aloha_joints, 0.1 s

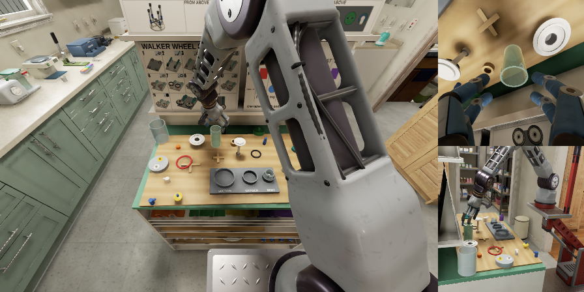R joints -24 43 95 -29 34 -13, 816 204 156, 28 -17 -94, 49 87 -1, 67, tips 18 -42 146, 18 41 147, -18 42 147, -18 -41 147. Torso joints 546. Base. Head 0 47. Camera 206 190 657, 68 0 -73, 0 -100 0
[-0.423, 0.758, 1.653, -0.506, 0.594, -0.228, 0.53, 0.018, -0.042, 0.146, 0.018, 0.041, 0.147, -0.018, 0.042, 0.147, -0.018, -0.041, 0.147, 0.546, 0.000, 0.000, 0.000, 0.002, 0.822]

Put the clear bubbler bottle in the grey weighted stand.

[-0.425, 0.770, 1.650, -0.522, 0.579, -0.210, 0.53, 0.018, -0.042, 0.146, 0.018, 0.042, 0.146, -0.018, 0.042, 0.146, -0.018, -0.041, 0.147, 0.546, 0.000, 0.000, 0.000, 0.001, 0.822]
